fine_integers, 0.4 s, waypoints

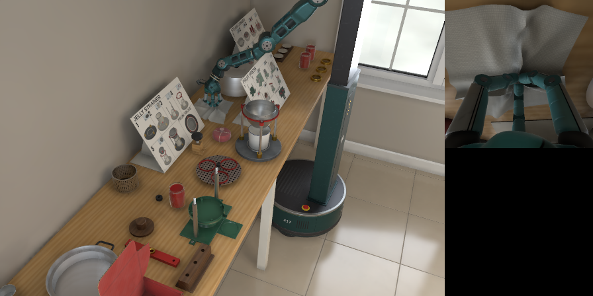R 528 233 815, 0 0 -100, -52 -86 0, 3, tips 0 -9 148, 8 4 147, -9 5 147. Base. Camera -516 2085 2144, 37 -70 -61, -88 -47 0
52845,23261,81470,30235,-8425,-1,265,0,-929,14759,764,441,14693,-933,539,14746,0,0,0

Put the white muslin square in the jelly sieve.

52788,23348,87060,30294,-8367,69,0,0,283,14185,-935,-558,13640,819,-463,13696,1,0,-1
